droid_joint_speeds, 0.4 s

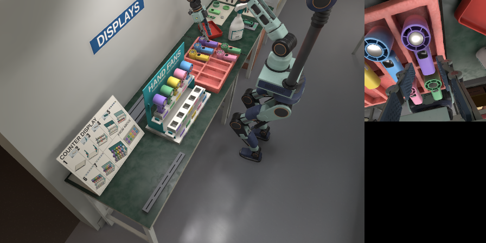R joints 13 50 11 64 -11 93 -2, 533 -80 115, -44 -1 -90, 1 -100 1, 45. Torso joints 291. Base. Camera -24 1387 1266, 27 -52 -81, -89 -45 0

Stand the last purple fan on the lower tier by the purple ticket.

[0.00, -0.01, 0.00, 0.08, 0.00, -0.07, 0.01, 0.67, 0.000, 0.000, 0.000, 0.000]
